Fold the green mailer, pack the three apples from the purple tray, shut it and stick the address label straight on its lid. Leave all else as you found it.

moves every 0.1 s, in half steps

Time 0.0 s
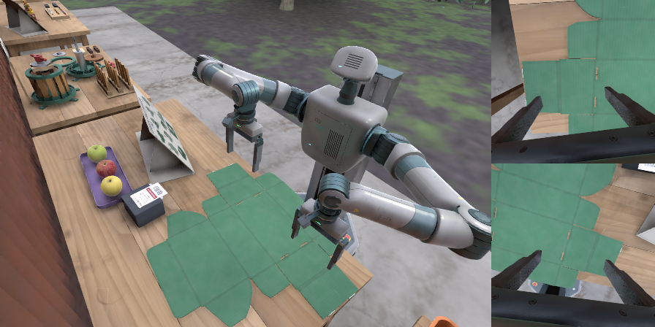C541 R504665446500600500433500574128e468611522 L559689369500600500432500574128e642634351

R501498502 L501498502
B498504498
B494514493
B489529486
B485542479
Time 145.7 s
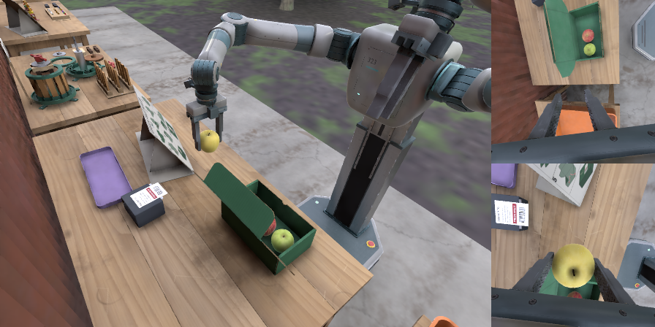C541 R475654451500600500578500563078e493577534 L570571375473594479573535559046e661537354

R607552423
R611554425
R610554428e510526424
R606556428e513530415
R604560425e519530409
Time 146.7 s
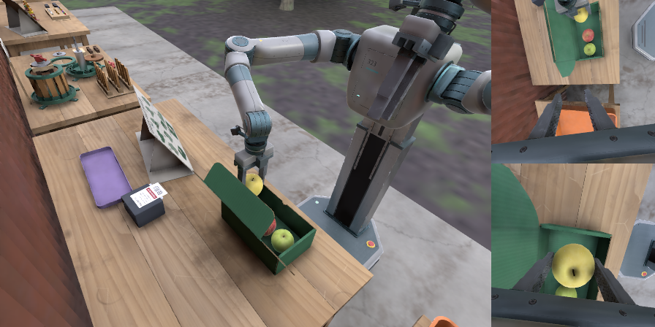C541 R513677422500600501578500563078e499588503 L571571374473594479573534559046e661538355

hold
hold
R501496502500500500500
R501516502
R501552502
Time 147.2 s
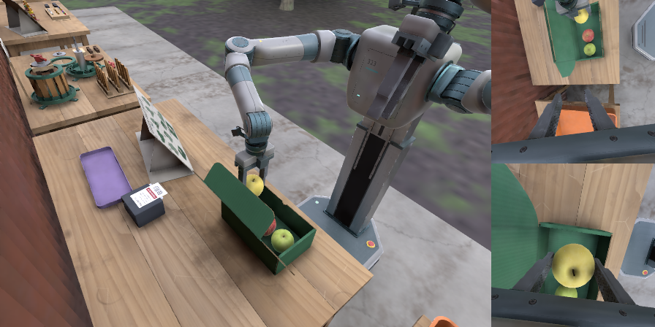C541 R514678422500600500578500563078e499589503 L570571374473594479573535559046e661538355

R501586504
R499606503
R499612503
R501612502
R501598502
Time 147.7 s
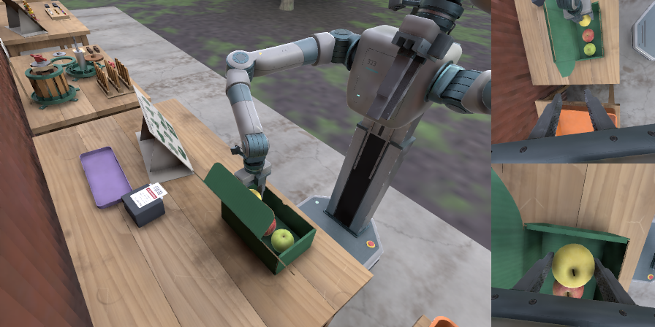C541 R513699422500600500578500563078e501601501 L570571374473594479573535559046e661538355

R504574502
R501546502
R501524502
R499510503500500500519
hold
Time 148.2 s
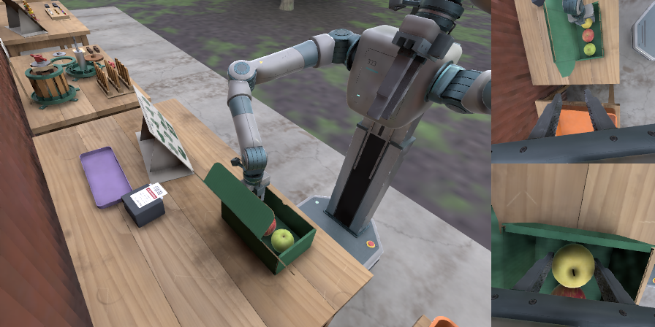C541 R513709422500600500578500563085e502608500 L571571374473594479573535559046e661538355

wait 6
R499498503
hold
hold
R503450505 L483542485504500499500
R504402507e486438512 L464584466509500499503
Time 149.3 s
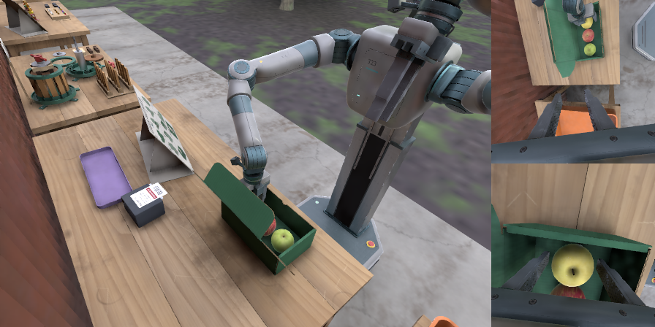C541 R513706422500600500578500563097e502608500 L569574373473594480573534559046e660539354

R507360507 L450622449513502498500
R505352508500500500487 L444632444513502498503
R497356517497500499500 L444634444514502500500e477582472
R478364529494500499468 L446632447513502501500
R450378545492500498500 L446630447513500501500
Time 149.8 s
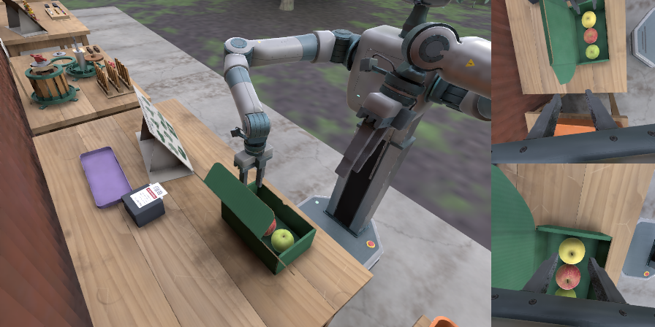C541 R512678425500600498578502563062e498590507 L558602361474596490574527562050e656555348

R426390555487502499495 L444630448512502500503
R409400562486502500500 L443632446512502500500
R399406561486502500500e484460604 L442634445512502500500e457578492
R396412556484502498500 L442632445513500501500e453574497
R392416547483502499500 L444632444513500501503
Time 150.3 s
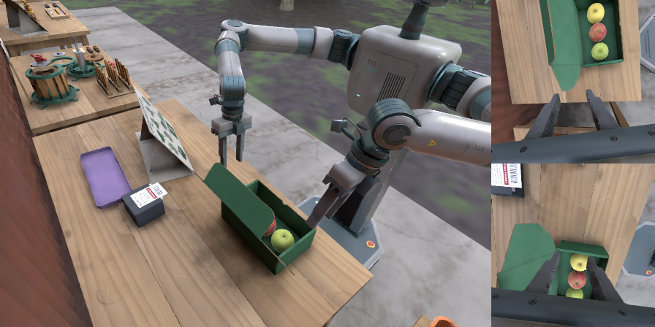C541 R493658436501599487579507561056e493580528 L546629349475597499575520563056e649571345

R391428526483502499500 L445632445514500500500
R387444502484502501500 L447624449513502501500
R385466467484502501500 L461588463
R389486444484502501500 L479548478
R423496448
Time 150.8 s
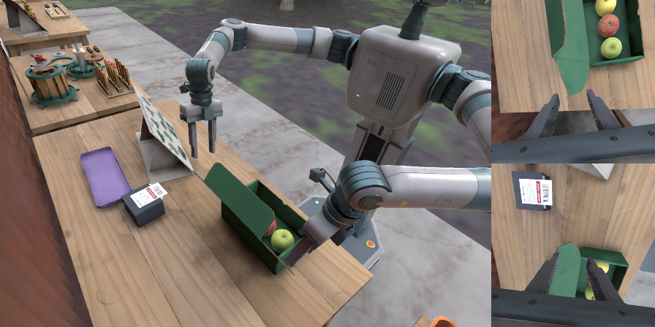C541 R469649432501597476579514559056e493580532 L538649340475597506575515564056e640584346

R459498470
R488496489 L504494502500500500500
hold
L502496503
hold
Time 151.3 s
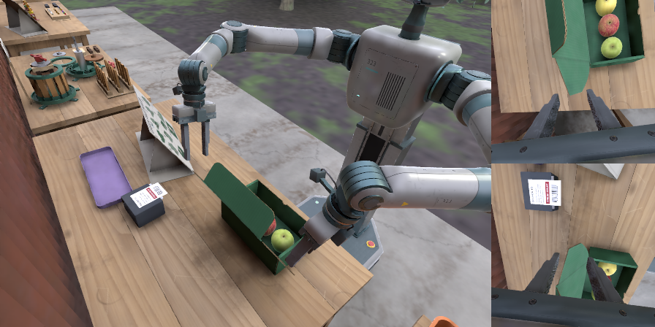C541 R466649430501597474580515559056e493581528 L538649340475596506575516564056e640584346

hold
hold
R504498499
hold
hold
hold
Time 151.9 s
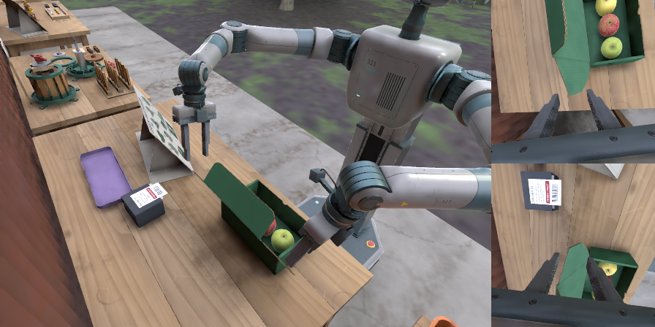C541 R466649429500597474580515559056e493581528 L538649340475597506575516564056e640584346

hold
R502528492502498496500 L495526503502500496500
R503558483504496492500 L488556503504500492500e456524517
R504584473508494490500 L482582505508500490500
R507586474510496489474 L483584504508498487474
R519556492513500487500 L501554516510496486500
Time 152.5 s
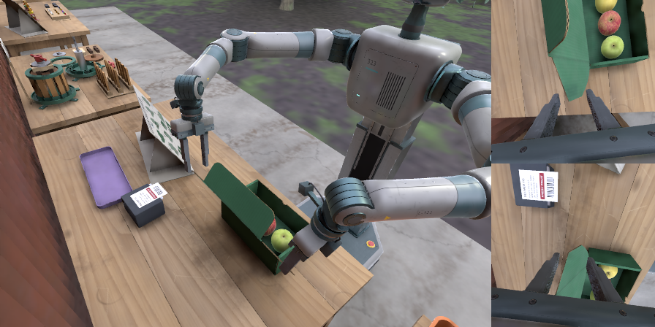C541 R466660426506597478579509561043e494588520 L535660341480597510576509565040e633589349

R535518517513508484469 L525518527512492485472
R549488535512518485500 L544490538512484485500
R559482543510526486488 L554484546512476485494
R561486542507538493500e494482545 L556488549506462491488
R561494539502550499500e492476560 L553494551501450497500
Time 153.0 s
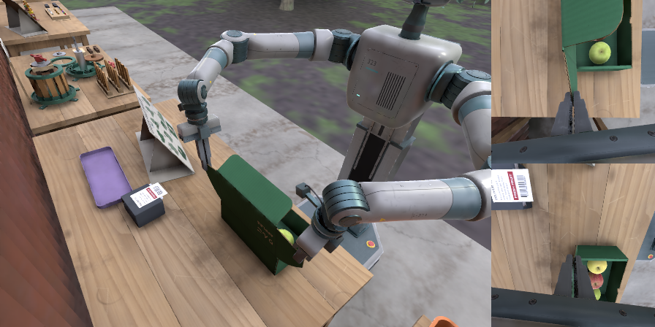C541 R475662431513598485586496551003e494587522 L542661348488598516567496574003e635590348

R563498530498566504500 L546498556497434502500e566484476
R571500528497580507500 L543500562494422506500e561484479
R573500519496588505500 L535500568496412505500e540478488
R572500508499594503500 L523500568499406503500
R570498497500596500500 L513500568501404502500
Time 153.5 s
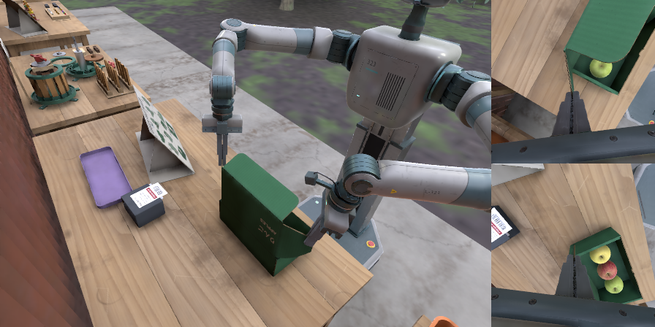C541 R488662436499598479600501498002e493581535 L550662360479598503518501598002e648586344

R569500486497596499500 L503500570501404502500
R568502479496596501500 L497502572499404506500e457526511
R569504474492596503500e502532441 L491506573499402510500e446566516
R566508466489600505500e506562429 L483508573499400513500e439594523
R561516472483584511500e504572440 L487516564494416520500e448584522
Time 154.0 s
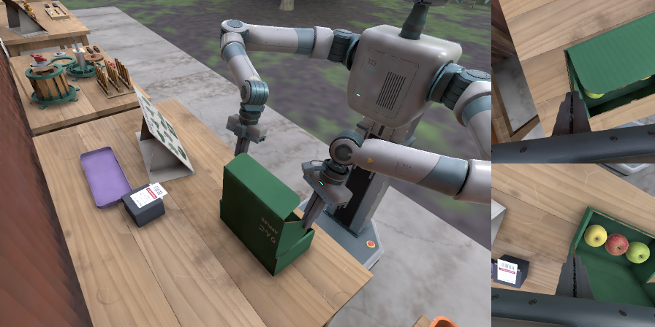C541 R502663432482597481575501434002e494582526 L549662374478597486450502587002e640592346

R548522490478554517500 L500522548489448527500
R539534508473524528500 L517534534480476535500
R539546522468506538500 L531546530471494543500
R538558528463502546500e503572505 L536556529464498547500
R536564526461500550500e507570486 L535564527462500551500
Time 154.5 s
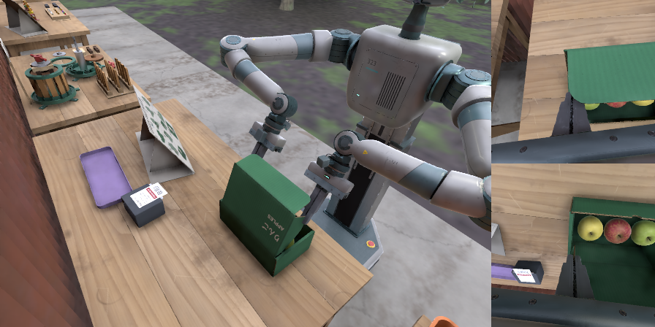C541 R510670433457584468558498418002e494595524 L552670382460584464432498573002e640606348

R530558521464500543500e510558472 L528556525467500545500
R520538513477500527500 L518536517478500529500
L508514512492500513500
L502500506
hold
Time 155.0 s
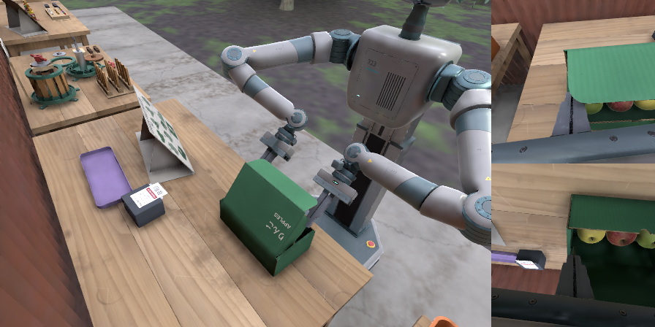C541 R513678436442568455558496419002e495603521 L555678384444568452432496574002e643619350

hold
R500498500500498500514
R500494500503498501500
R511480510
R525464520
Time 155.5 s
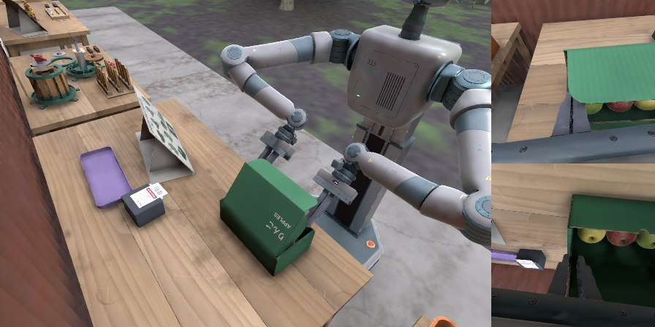C541 R514676436442568456559497419016e495602521 L555678385445568453432496574002e643619350

R533458524499502498500
R528462527500504500500e499484496
R495468554510514508500e498476497
R462472580523518513500e493462512
R446462578536494507500
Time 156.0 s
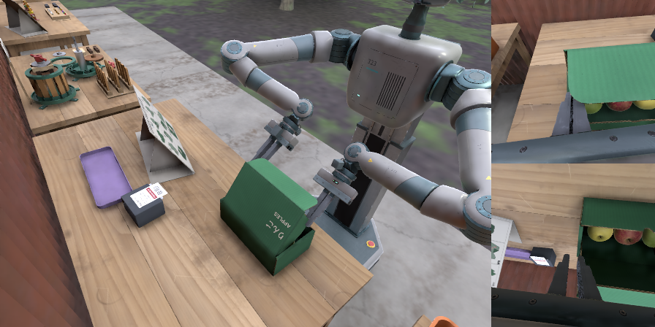C541 R514670446437569464554505416016e495598521 L555678385444568453433496574002e643618350

R452448558543462496500
R463434534544434483500
R470428517542424477500e506366637
R472426497538424475500e515378607
R472428480535426477500e522382560
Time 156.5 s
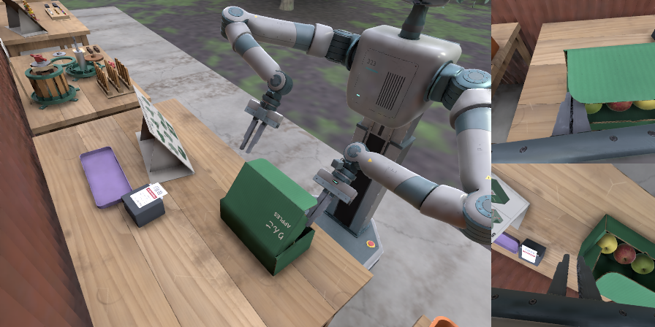C541 R506657452461585465585519451016e494574544 L555678385444568453433496574002e643618350

R471430466533430478500e521398522
R469432460532432479500
R468432459532434479509
R477436453532434479500
R489442443533432478520
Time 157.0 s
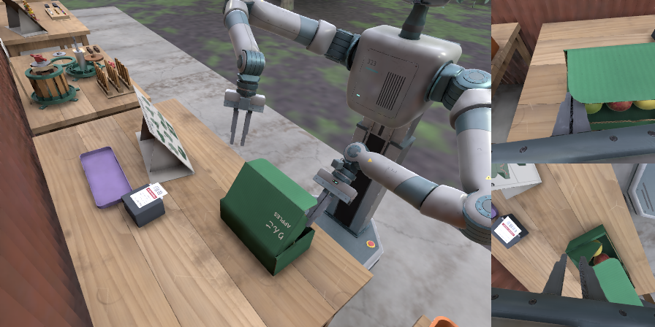C541 R499644443490596475599511500038e497558544 L555678385444568453433496574002e643618350

R519460430532434479500
R551484417530440480521
R577504409527446482500
R591516405525450486522e527522337
R595520404523452487500e537526334
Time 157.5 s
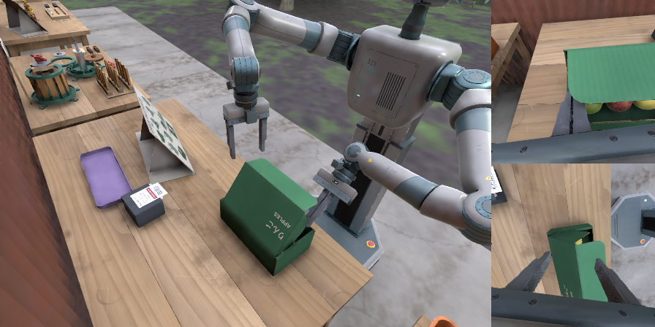C541 R510642426509600496591494540089e500558516 L555678385444568453433496574002e643618350

R595522404523454487511e549532334
R586528415522458486500e552542346
R573542428519466485500
R550560453514476488500
R530578476510486489500
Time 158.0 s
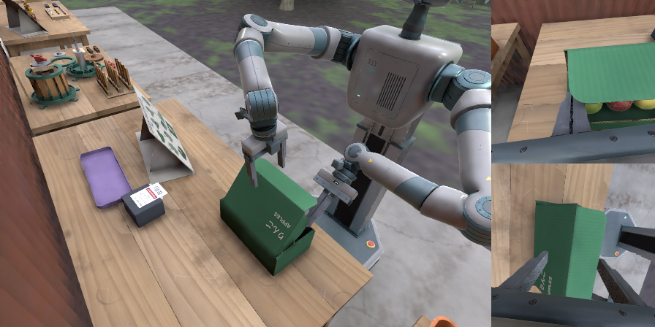C541 R525651410517598513577478560101e510566487 L555678385444568453433496574002e642618350

R512572492506494491500
R503546501
hold
hold
hold
hold
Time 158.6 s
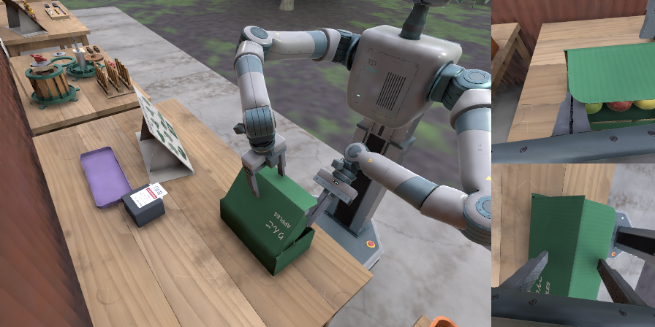C541 R526658410520597516575474560101e511574482 L555678385444568453433496574002e643618350

hold
R501498504
R499498506
hold
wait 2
L501498502498500501514
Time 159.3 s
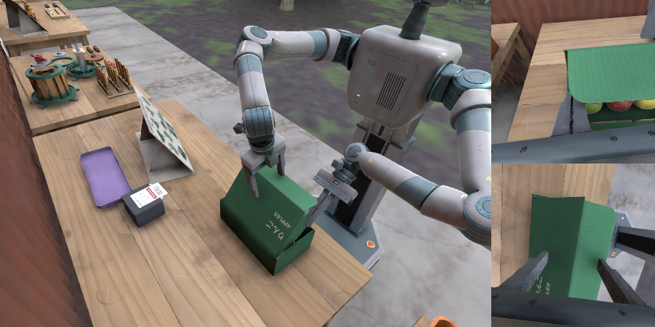C541 R525658410520597516576475560101e511574483 L555678385444568453433496574002e643618350

R505500504498500504500 L502498499498502501500
R509502506496502508500 L503494501497504499500
R510504508 L515478512
L528464525
L531458530501500502500e496484498
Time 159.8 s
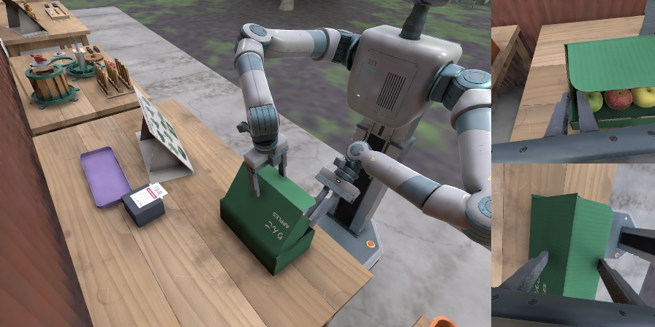C541 R527659411517598514577478560101e510572484 L557675386444568453434497575016e643617349

L533464521500496500500
R501498502 L547472484491484494500
R501502502 L564482444481474486500e499488496
R502518503 L566488407481474486500e534476483
R505536504498500501491 L555492387486482490500e571468473
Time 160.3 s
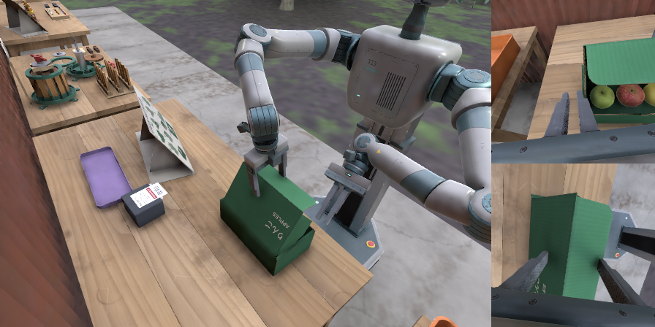C541 R527660411517598514577478560101e510573484 L567670381452567443427505568016e644614348

R507550507494500509500 L544494378494490494500e606462464
R509556506486500519492 L536496380e613462469
R508556509476500533500 L525498414
R505554508468500542489 L513496454
R505546508465500545500e498462516
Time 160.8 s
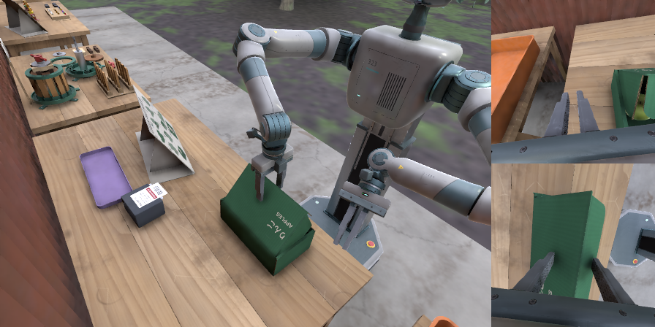C541 R528670411501600503579497561074e508572487 L574670360456567440424509565016e663608343

R508542509467498541492e503468505
R508538509471498536500e509480492
R512538511475498528497e508496487
R514532510484500520500
R514530510490500511500
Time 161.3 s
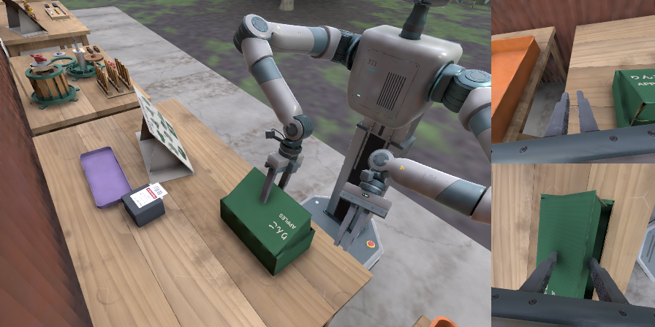C541 R529678413477596482575530559066e509568487 L574670359456567440424509565016e663608343

R514526510498500501500
R515526512504500495500
R518524517514500481500
R523526521522500471510
R526524521526500464500
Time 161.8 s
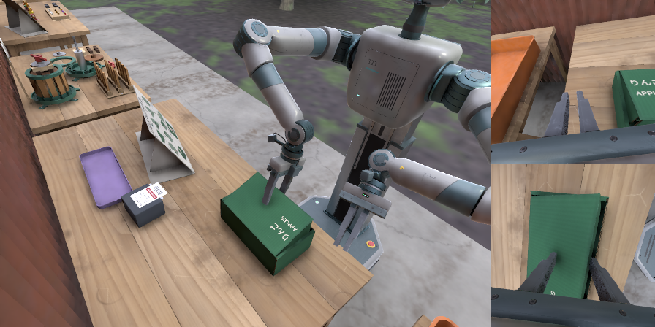C541 R532683415481597485576524560077e509571486 L574670359456567440424509565016e663608343

R521524517528500462514
R516520513526500464500
R508518509524500467505
R506520506518500476500
R503520505511500483500
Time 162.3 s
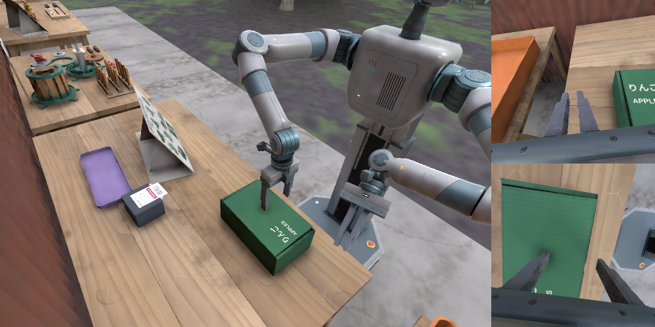C541 R535688417503600503579496562096e508580486 L574670359456567440424509565016e663608343

R502516503
R502504503
R502472503
R502444503
R501440502502500499500
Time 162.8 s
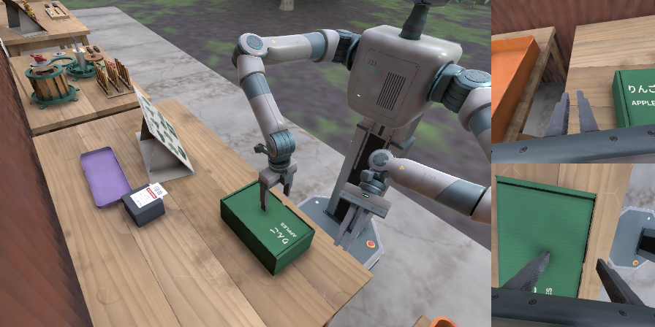C541 R535686417507600505578492561096e508580486 L574670359456567440424509565016e663608343

hold
hold
hold
hold
hold
